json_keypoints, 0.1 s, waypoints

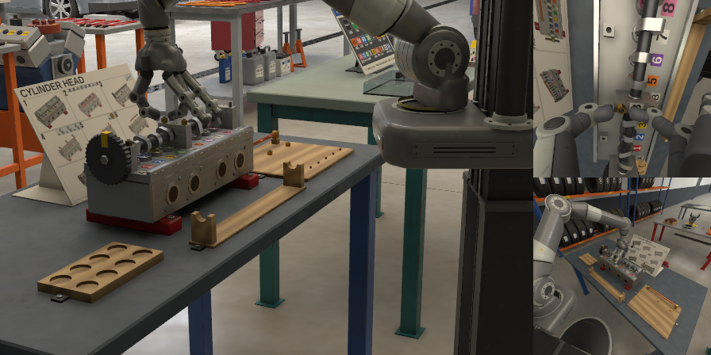R 624 -213 198, -4 2 -100, -92 38 5, 22, tips 0 -24 158, 30 125 157, 0 21 159, -30 122 159. Base. Camera 330 1646 614, 3 -96 -29, -100 -3 -1
{"arm": {"points": [629.5, -215.8, 318.1, 643.4, -221.3, 197.3, 604.9, -205.5, 199.3], "thumb": [0.0, -24.4, 157.9], "index": [30.3, 125.0, 156.6], "middle": [0.0, 20.5, 159.4], "ring": [-30.3, 122.3, 159.2]}, "base": [0.0, 0.0, 0.000]}

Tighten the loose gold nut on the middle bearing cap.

{"arm": {"points": [630.0, -214.0, 314.1, 644.7, -210.1, 193.2, 603.7, -220.7, 195.3], "thumb": [0.0, -25.0, 157.8], "middle": [0.0, 21.6, 160.3], "ring": [-30.3, 125.0, 156.6]}, "base": [-0.1, 0.0, -0.001]}
